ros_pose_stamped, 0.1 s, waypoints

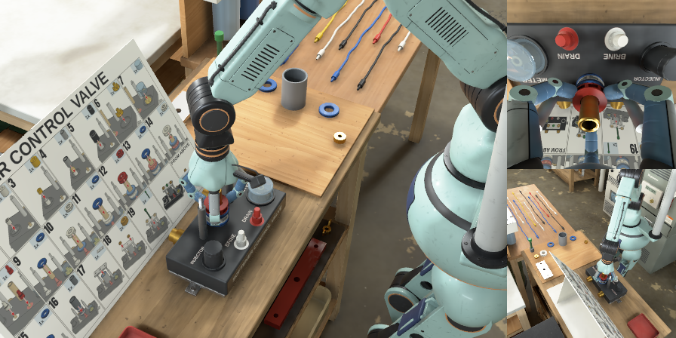R 406 288 82, 0 0 -100, 51 86 0, 40, tips 0 -30 132, 23 13 132, -23 13 132. Base. Camera -49 1047 1067, 31 -63 -71, -89 -45 1
pose: {position: {x: 0.4059, y: 0.2879, z: 0.0819}, orientation: {x: 0.262, y: 0.965, z: -0.002, w: 0.002}}
gripper: {position: 0.0396}
thumb: {thumb_x: 0.0000, thumb_y: -0.0303, thumb_z: 0.1322}
index: {index_x: 0.0228, index_y: 0.0135, index_z: 0.1318}
middle: {middle_x: -0.0232, middle_y: 0.0131, middle_z: 0.1321}
base: {forward: 0.0000, left: 0.0000, turn_left: 0.000}

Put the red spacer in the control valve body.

pose: {position: {x: 0.4059, y: 0.2879, z: 0.0846}, orientation: {x: 0.264, y: 0.965, z: 0.000, w: -0.001}}
gripper: {position: 0.0249}
index: {index_x: 0.0223, index_y: 0.0130, index_z: 0.1313}
middle: {middle_x: -0.0227, middle_y: 0.0126, middle_z: 0.1316}
